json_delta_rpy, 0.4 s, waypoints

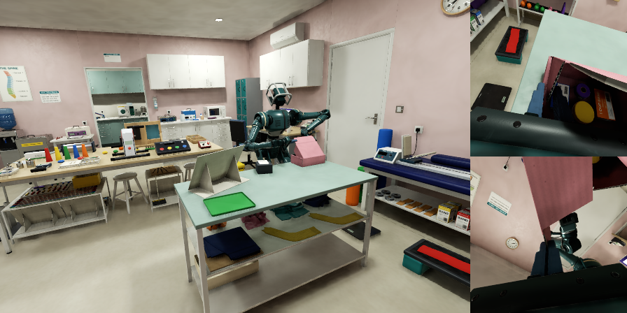R 454 -105 204, 3 100 0, -68 2 -73, 2. L 481 107 112, 79 -2 -61, -2 -100 1, 17. Base. Camera 2034 -1395 609, -88 39 -26, 42 91 -5

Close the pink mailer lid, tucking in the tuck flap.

{"right": {"position": {"x": 2.8, "y": -0.7, "z": 2.3}, "rotation": {"roll": -0.5, "pitch": -1.1, "yaw": 0.1}, "grip": 0.00}, "left": {"position": {"x": -32.4, "y": 4.4, "z": 16.3}, "rotation": {"roll": 0.9, "pitch": 1.6, "yaw": -1.0}}, "base": {"forward": -0.1, "left": 0.0, "turn_left": 0.0}}
